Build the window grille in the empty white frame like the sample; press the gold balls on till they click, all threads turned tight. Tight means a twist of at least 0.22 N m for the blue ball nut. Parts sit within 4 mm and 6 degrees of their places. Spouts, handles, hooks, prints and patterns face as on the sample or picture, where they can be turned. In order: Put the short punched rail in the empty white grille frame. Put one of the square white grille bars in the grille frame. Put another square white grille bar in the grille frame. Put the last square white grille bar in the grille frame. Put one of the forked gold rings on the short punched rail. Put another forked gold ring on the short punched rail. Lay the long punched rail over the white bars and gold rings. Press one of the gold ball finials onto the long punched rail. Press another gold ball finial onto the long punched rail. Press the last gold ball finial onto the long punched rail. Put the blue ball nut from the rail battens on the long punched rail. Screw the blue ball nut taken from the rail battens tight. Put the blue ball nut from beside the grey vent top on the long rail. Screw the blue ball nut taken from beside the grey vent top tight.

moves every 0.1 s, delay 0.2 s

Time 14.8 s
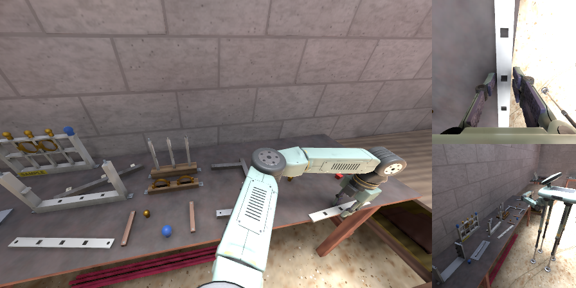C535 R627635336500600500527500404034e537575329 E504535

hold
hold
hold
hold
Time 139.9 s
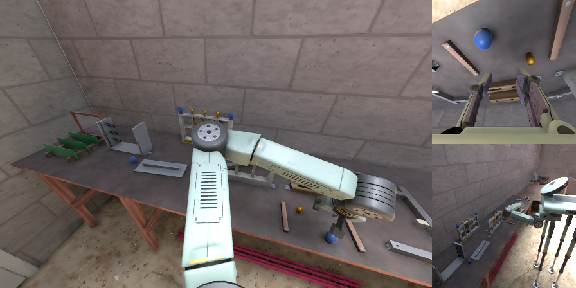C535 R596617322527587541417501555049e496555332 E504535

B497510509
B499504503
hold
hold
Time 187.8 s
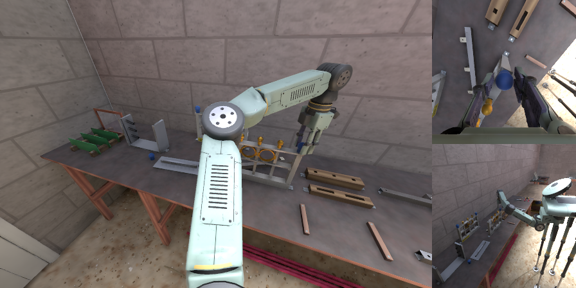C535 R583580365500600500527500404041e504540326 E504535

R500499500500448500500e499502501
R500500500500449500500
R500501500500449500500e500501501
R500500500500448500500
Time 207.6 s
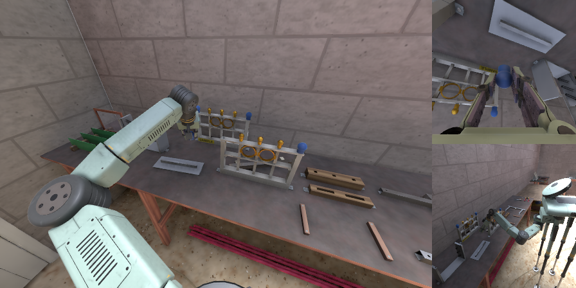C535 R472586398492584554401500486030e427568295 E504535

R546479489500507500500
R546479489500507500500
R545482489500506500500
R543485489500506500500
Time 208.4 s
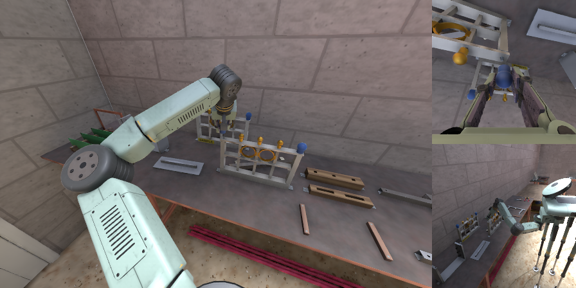C535 R507572389502583555400500503030e439556306 E504535

R500501500
hold
hold
hold
hold
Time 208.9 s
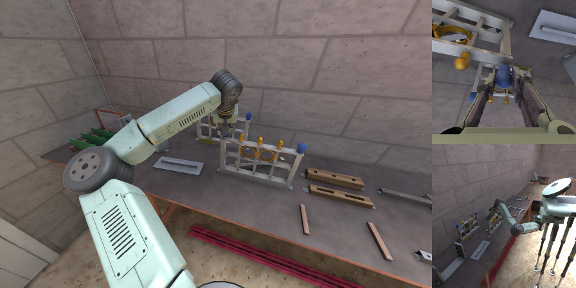C535 R509575389503584555400501504030e439557306 E504535

hold
R500503500
R499506500
R499507500
R500506500e500506502
R500505500
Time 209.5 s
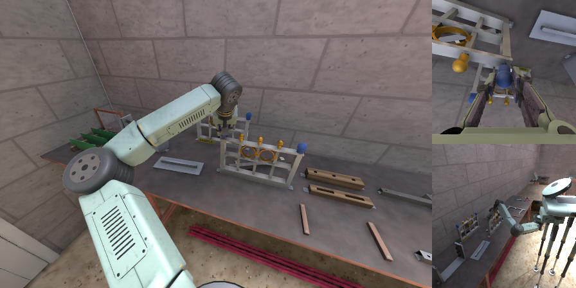C535 R509576389503583555400501504030e439558306 E504535

R500504500
hold
hold
R500501501500504500500
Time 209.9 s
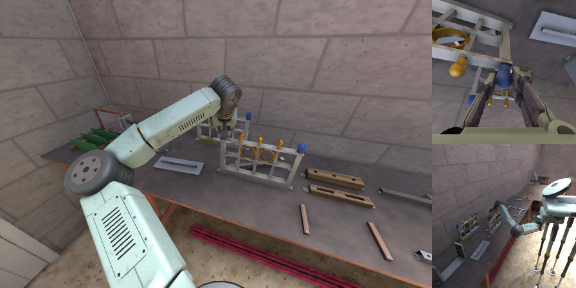C535 R509578389503583555400501504030e438560306 E504535

R500501501500509500500
R500501501500513500500
R500501501500515500500
R500501501500514500500
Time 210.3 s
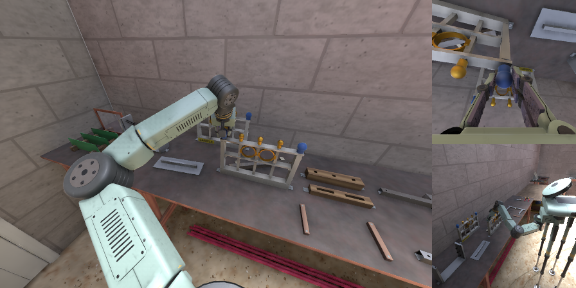C535 R509578389508583555401501513030e437561306 E504535

R500501501500511500514
R500501501500506500500
hold
hold
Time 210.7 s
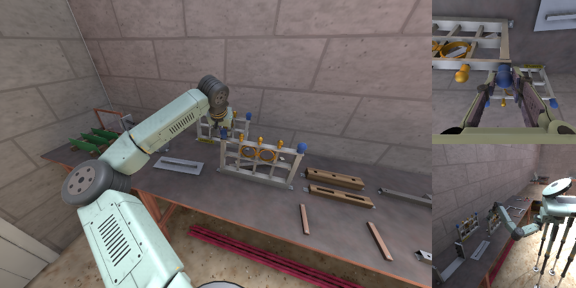C535 R508578389518583552405501531032e435565305 E504535

hold
hold
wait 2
R500500500493482491500
R500500500486463482500
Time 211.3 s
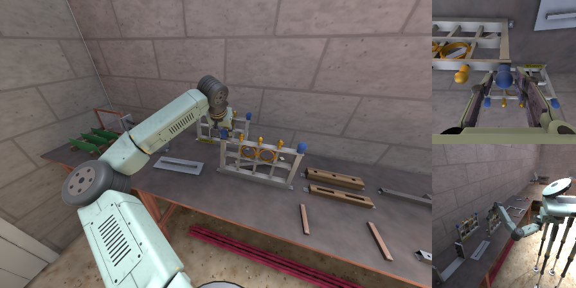C535 R508578389518584552405501531045e435566305 E504535

R500500501481456481500
R500501501477454484500
R501501501475452488500e530481521
R501501500474450492500
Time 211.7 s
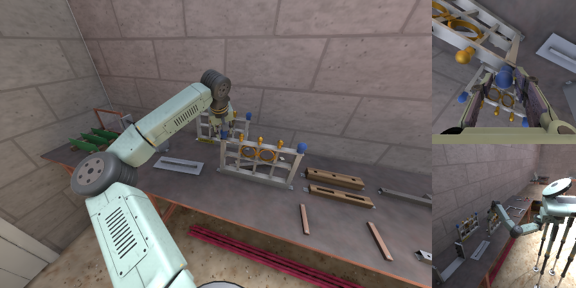C535 R508578389514589544403522486044e439562308 E504535

R500501500476449496500
R500500501480450499500
R500499501486449500500
R500500500491448501500
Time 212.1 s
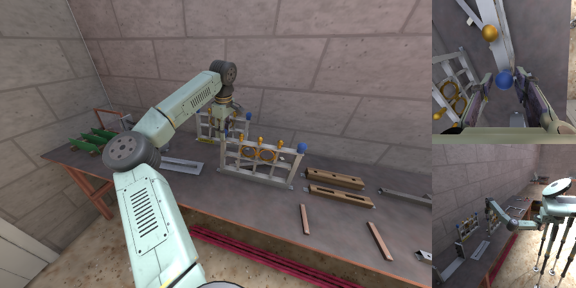C535 R508579390505599515443515419044e452554317 E504535

R500500500495449501500
R500500500498449500500
R500500500500449500500
R500500500501449500500
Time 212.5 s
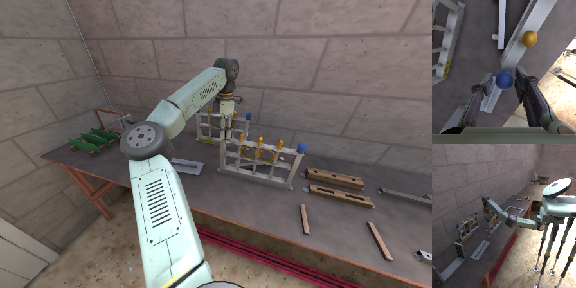C535 R509579390500600499527499404044e461550320 E504535

R500500500501449500500e499497499
R500500500500448500500
R500501500500448500500
R500500500500448500500
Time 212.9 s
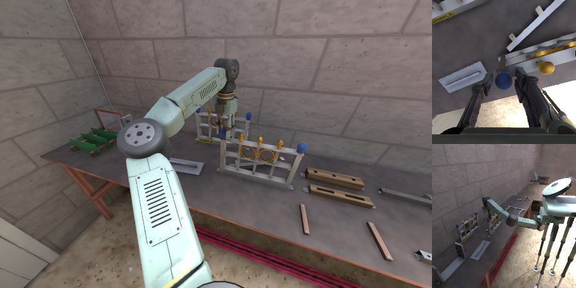C535 R509579390500600500586500449044e461547319 E504535

R500499500500449500500
R500500500500448500500
R499500500500449500500
R500500500500449500500
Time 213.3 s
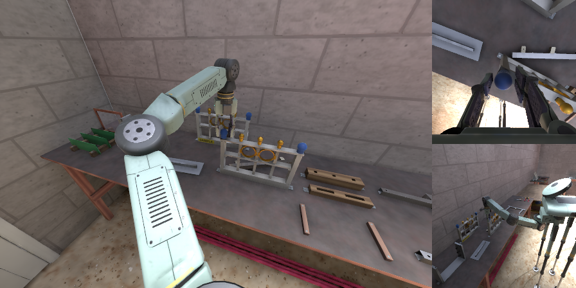C535 R509579390500600500597500524044e461544318 E504535

R500500500500448500500
R500500500500449500500
R500500500500450500500e500497498
R500499500500449500500e499501500
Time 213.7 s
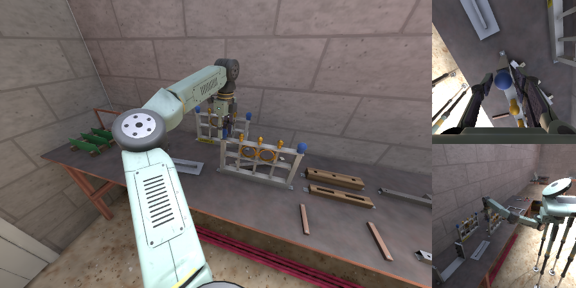C535 R509579390500600500560500580044e462541316 E504535

R500500500500449500500
R500500500500451500500
R500500500500469500500
R500500500500489500500
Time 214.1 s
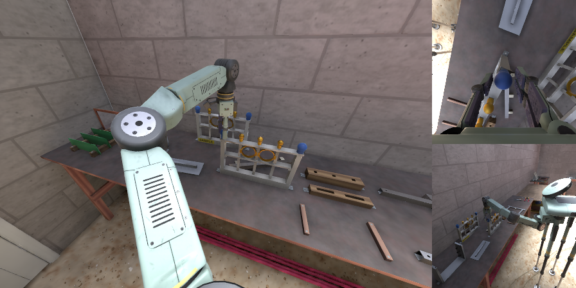C535 R508579390500600500480500598044e462539315 E504535

hold
hold
R500500500500523500460
R500500500500544500460
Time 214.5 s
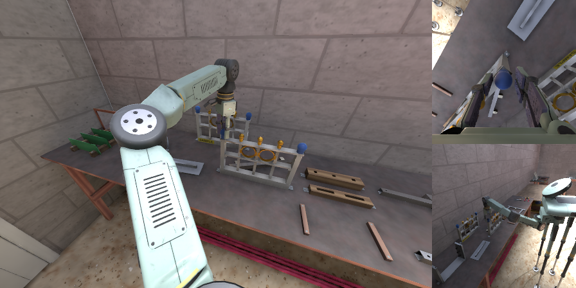C535 R509579390500600500462500592044e463538315 E504535

R500501500500552500460
R501500500500553500460
R500500500500553500500
R500500501500553500500
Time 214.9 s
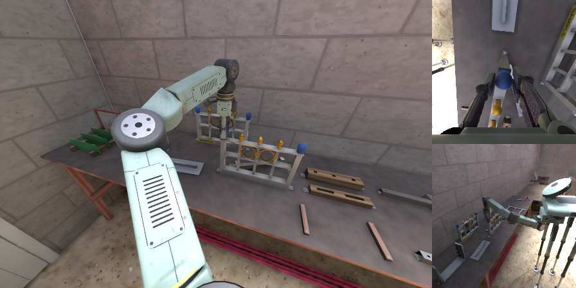C535 R509579390500600500523500597032e462541316 E504535

R500500501500552500500
R500500501500553500500
R501500501500552500500
R501500501500552499500
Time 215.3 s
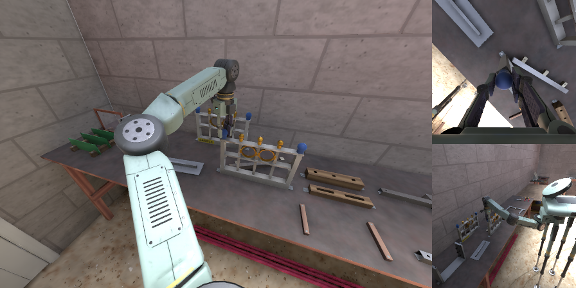C535 R508579390500600500585500552030e461544318 E504535

R500500501500552499500
R500500501500553500500
R501500501500553500500
R501500501500552499500
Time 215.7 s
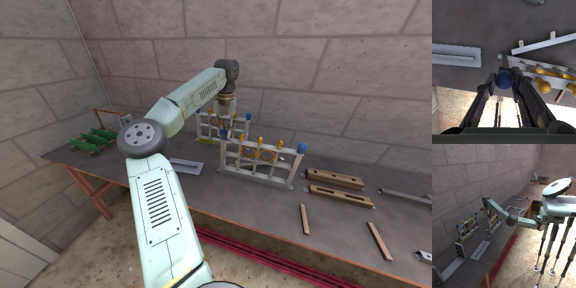C535 R508579390500600500597500476030e461547319 E504535

R501500501500552499500
R501500501500554500500
R501500501500553500500e501499499
R501500501500553499500
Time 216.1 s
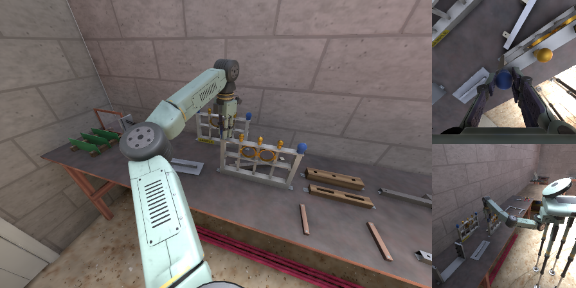C535 R508579390500600500552500414030e461550320 E504535

R501500501500553500500
R501500501500553500500
R501500501500553500500e500496499
R500500501500553500500
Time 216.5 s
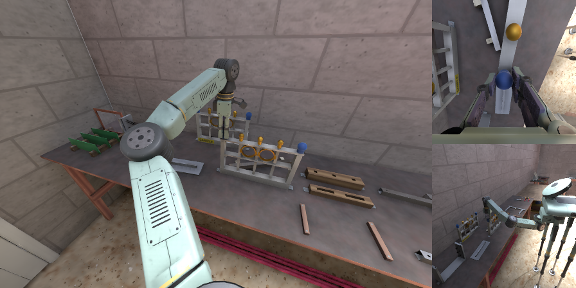C535 R509579390500600500475500403030e461551320 E504535

R500500501500553500500
R500500501500552500500
R501500501500552500500e502496499
R500500501500553500500e501492497
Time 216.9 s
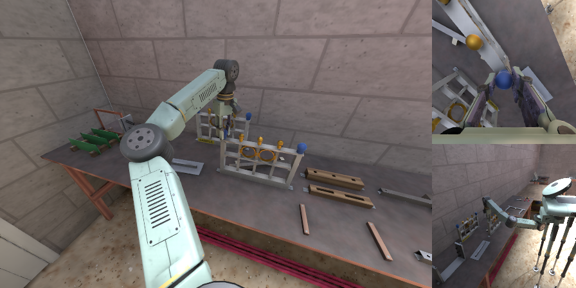C535 R508579390500600500414500449030e460551321 E504535

R500500501500553500500
R500500501500549500500
R500500501500531500500
hold
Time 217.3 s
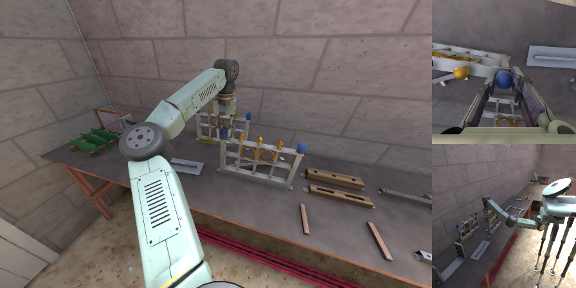C535 R509579390500600500403500525030e460550320 E504535

hold
hold
R500500501500477500510
R500500501500455500500
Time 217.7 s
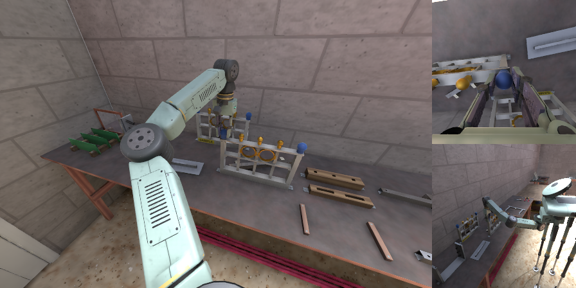C535 R509579390500600500409500542030e461551321 E504535

R500500501500446500500
R500500501500445500500
R500500501500445500500
R500500501500444500500
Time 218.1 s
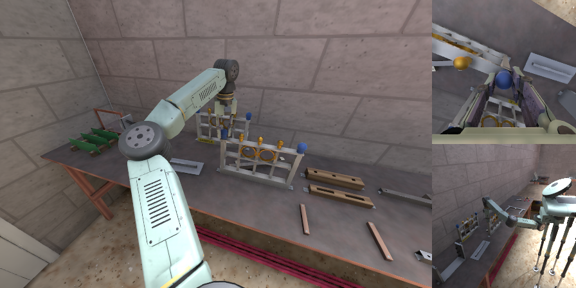C535 R509579390500600500402500482030e461549320 E504535

R500500500500445500500
R500500500500445500500
R500500500500446500500
R500500500500446500500
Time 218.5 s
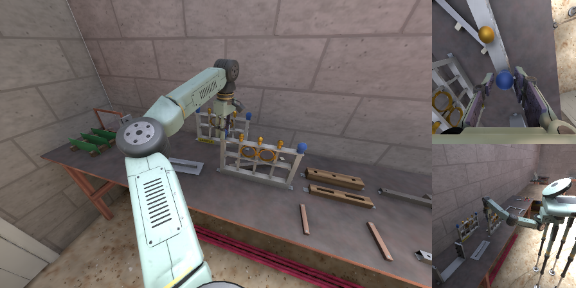C535 R509579390500600500446500416041e461546319 E504535

R500500500500447500500
R500500500500446500500e502488494
R500500500500446500500
R500499500500446500500e501495497
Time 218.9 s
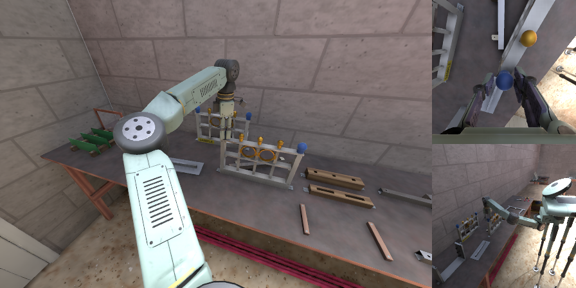C535 R509579390500600500523500403041e461543317 E504535

R500500500500446500500e499501500
R500500500500445500500
R500500500500446500500e499502500
R500500500500446500500
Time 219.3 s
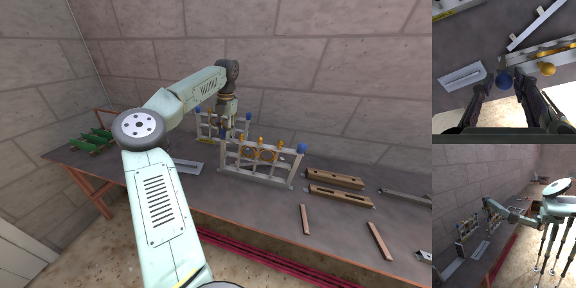C535 R509579390500600500587500451041e462540316 E504535

R500501500500446500500
R500499500500446500500e499501500
R500499500500445500500
R500501500500446500500e500500500
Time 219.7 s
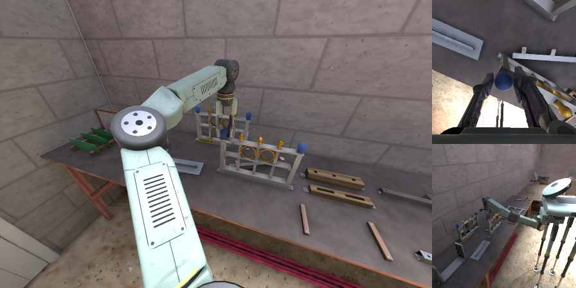C535 R509579390500600500596500528041e462539315 E504535

R500500500500447500500e499503501
R500500500500445500500
R500500500500445500500e500501500
R500499500500446500500e499502501
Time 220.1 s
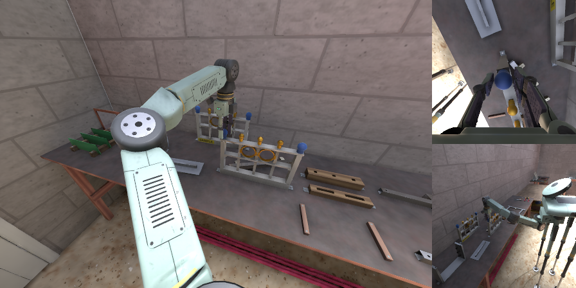C535 R509579390500600500545500589041e462540316 E504535

R500500500500446500500
R500500500500454500460
R500500500500491500500
R500500500500531500500
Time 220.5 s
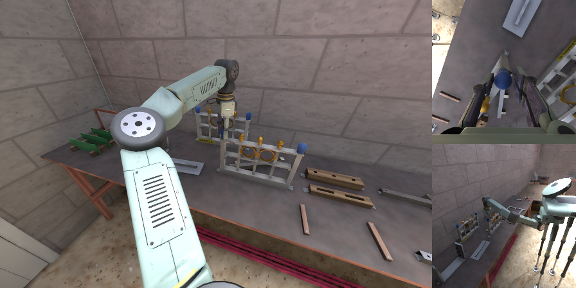C535 R509579390500600500477500597041e462540315 E504535

R500501500500550500500
R500501501500554500500
R500501501500556500500
R499501501500554500500
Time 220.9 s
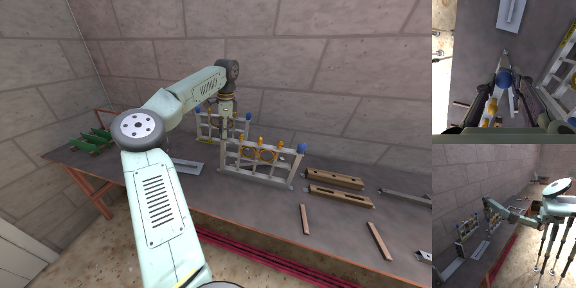C535 R509579390500600500499500600031e462540316 E504535

R499501501500555500500
R500501502500555500500
R500501502500556500500
R500501502500555500500
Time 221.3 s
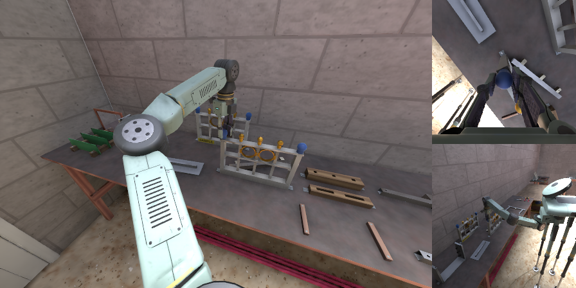C535 R509579389500600500579500562031e461544318 E504535

R500501502500556500500
R500501502500555500500
R500501502500554500500
R501501502500555500500
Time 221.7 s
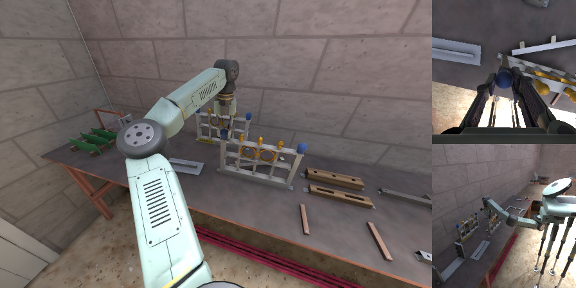C535 R509579389500600500599500485031e461548319 E504535

R501501502500555500500
R501501502500555500500e501501500
R501501502500555499500
R501501501500555499500
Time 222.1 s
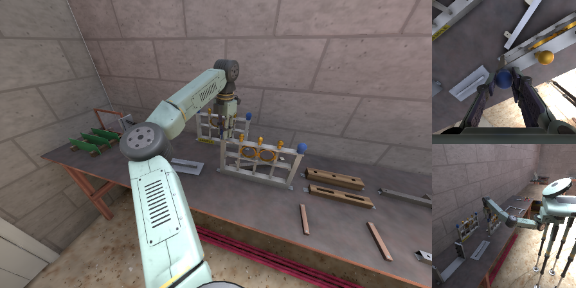C535 R508579390500600500558500418031e461550320 E504535

R501501501500555500500
R502501501500555500500e500498499
R502501501500556500500e500494497
R501501501500554500500
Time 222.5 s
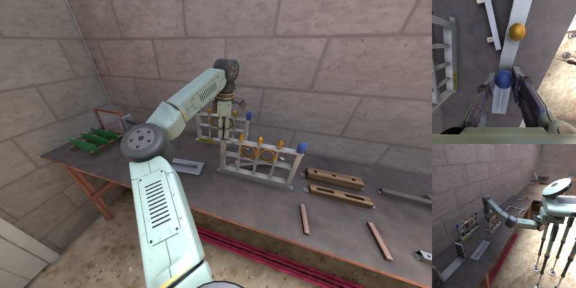C535 R508579390500600500480500402031e461551321 E504535

R501501500500554500500
R501501500500555500500
R501501500500556500500e500497499
R501501500500555500500
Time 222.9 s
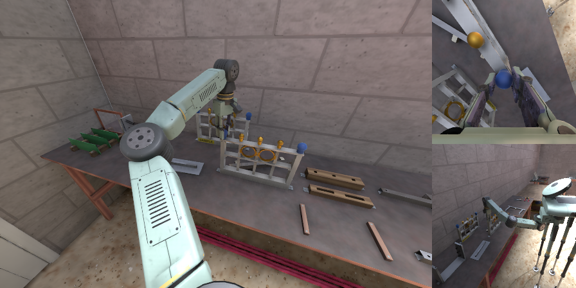C535 R508579390500600500421500438031e461551320 E504535

R501501500500555500500
R500501500500551500500
R500501500500532500500
hold
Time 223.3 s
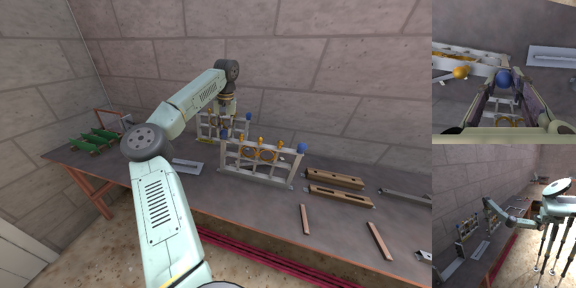C535 R509579390500600500403500525031e461551321 E504535

hold
hold
R500501500500477500510
R500501500500455500500
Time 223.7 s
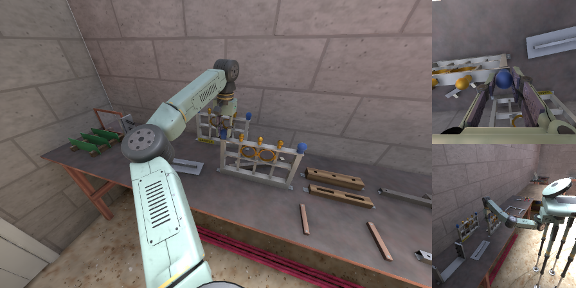C535 R509579390500600500409500542031e461552321 E504535

R500501500500447500500
R500500500500446500500
R500499500500445500500e501490496
R500500500500447500500
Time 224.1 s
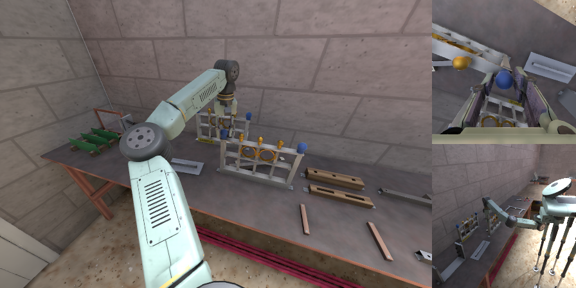C535 R509580390500600500402500481041e460550320 E504535

R500500500500446500500
R500500500500445499500
R499500500500446499500
R499500500500446500500
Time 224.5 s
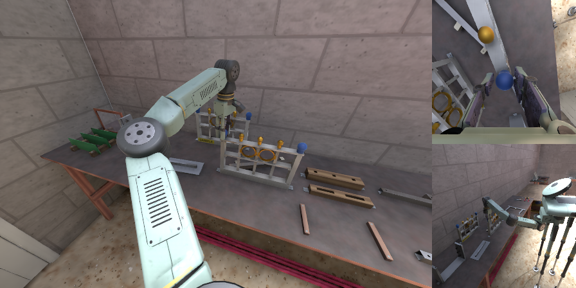C535 R509580390500600500446500416041e461547319 E504535

R500500500500447500500
R501500500500445500500
R500499500500445500500
R500500500500446500500
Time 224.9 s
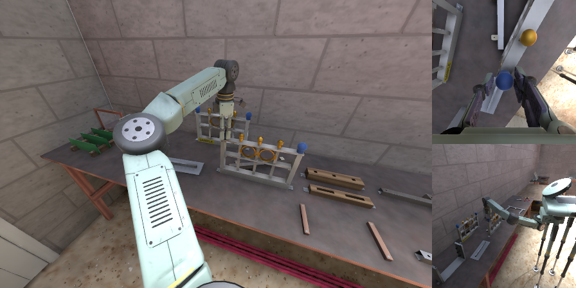C535 R509580390500600500524500403041e461543317 E504535

R500500500500447500500e500496498
R500500500500447500500
R500500500500446500500e500498499
R500500500500447500500e499504501
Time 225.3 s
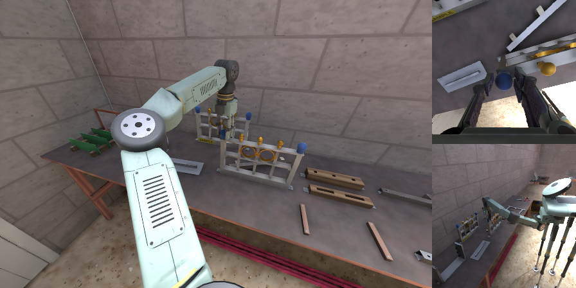C535 R509580390500600500581500442041e462540316 E504535

R500500500500446500500
R500500500500445500500e500501500
R500499500500446500500e499502501
R500500500500446500500
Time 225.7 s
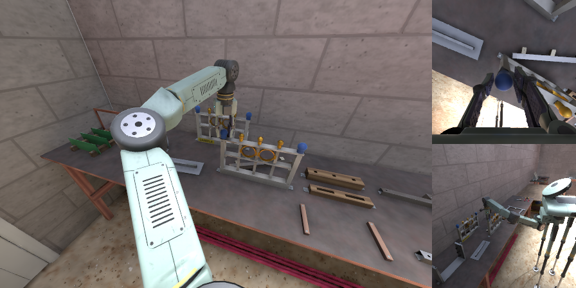C535 R509580390500600500596500528041e462540315 E504535

R500500500500447500500e501498500
R500500500500446500500e500502501
R500501500500446500500
R500500500500446500500e500501501
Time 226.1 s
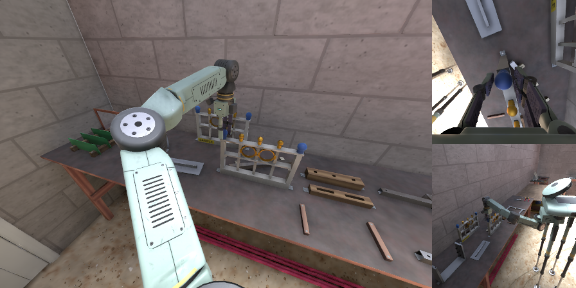C535 R509579390500600500545500589041e462540316 E504535

R500499500500447500500
R500500500500453500460
R500500500500490500500e500501501
R500500500500531500500
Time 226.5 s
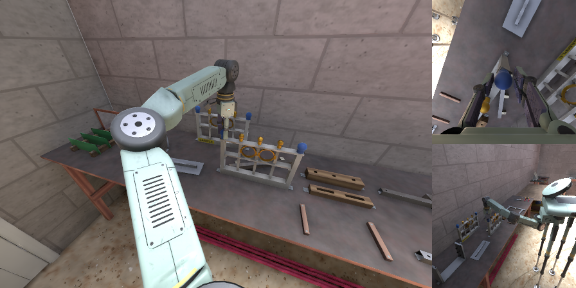C535 R509580390500600500469500595041e462540315 E504535

R500501500500551500500
R500501501500554500500
R500501501500554500500
R500501501500554500500
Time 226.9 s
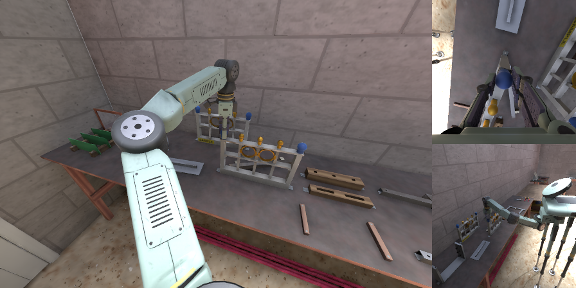C535 R509579390500600500511500599031e461542316 E504535

R500501501500555500500
R500501502500554500500
R500501502500555500500
R500501502500555500500
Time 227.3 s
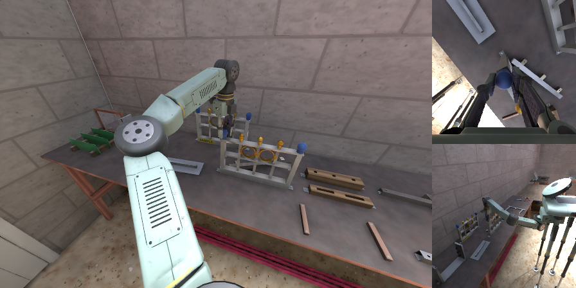C535 R509579390500600500579500561030e461545318 E504535

R500501502500554500500
R500501502500554500500
R501501502500555500500
R501501502500554500500
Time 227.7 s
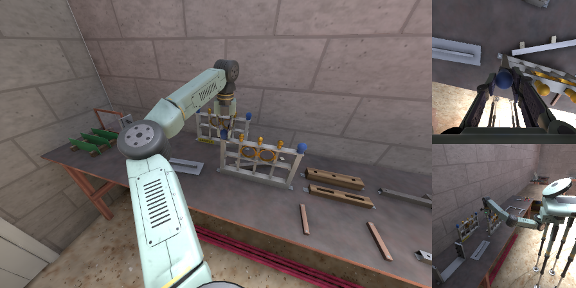C535 R508580390500600500599500484030e460548319 E504535

R501501502500554500500e501503501
R501501501500554500500e500498499
R501501501500555500500
R501501501500554500500
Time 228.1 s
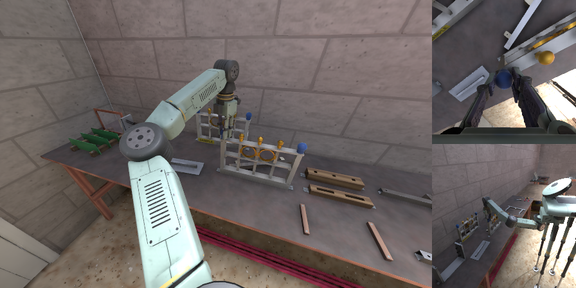C535 R508579390500600500557500418030e461550320 E504535

R501501501500554500500
R501501501500555500500e500496498
R501501501500555500500
R501501501500555500500
